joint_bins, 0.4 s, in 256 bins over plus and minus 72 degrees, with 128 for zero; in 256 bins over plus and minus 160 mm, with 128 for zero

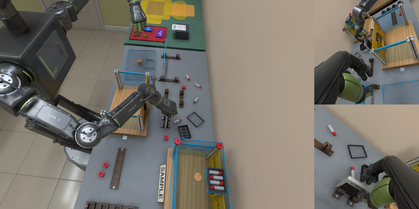R joints 64 18 -72 77 33 -72 58, 610 -55 113, 0 0 -100, 100 1 0, 19, tips 15 28 124, 24 61 126, 6 63 126, -10 40 66, -21 39 60. L joints 85 86 -72 107 123 -72 -45, 394 335 312, 4 -8 -100, -42 90 -9, 16, tips 15 -31 124, 24 -63 125, 6 -62 125, -10 -40 66, -22 -39 60. Torso joints 452. Base. Camera 581 -520 892, -3 55 -83, 99 10 3

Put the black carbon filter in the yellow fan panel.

127 128 128 128 127 129 128 10 128 133 128 128 121 127 128 122 127 128 128 128 128 128 128 128 128 128 128 128 128 128 42 128 128 128 128 128 128 128 128 128 128 128 128 128 128 128 128 128 128 128
